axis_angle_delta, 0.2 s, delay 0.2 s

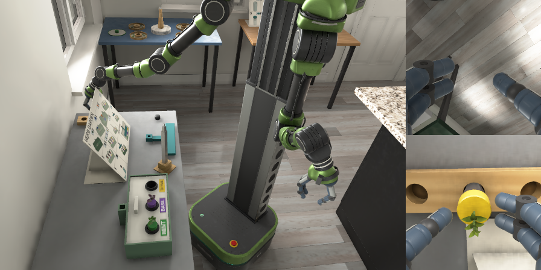R 433 -744 866, 0 0 -100, -85 53 0, 42, tips 0 -30 145, 12 29 146, -12 29 147. L 281 463 1102, -1 0 -100, -18 98 0, 38, tips 0 29 145, 12 -27 146, -12 -27 146. Base. Camera 1056 655 1916, -56 -52 -64, -72 70 6

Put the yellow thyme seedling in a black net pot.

right position: 0.0 -0.1 -0.9; rotation: -0.80 -0.59 -0.13 0.2; gripper: 2.9; thumb: 0.0 0.7 0.0; index: 0.0 -0.6 0.0; middle: 0.0 -0.8 0.0
left position: 0.0 0.0 0.0; gripper: 3.8; thumb: 0.0 0.0 0.0; index: 0.0 0.0 0.0; middle: 0.0 0.0 0.0
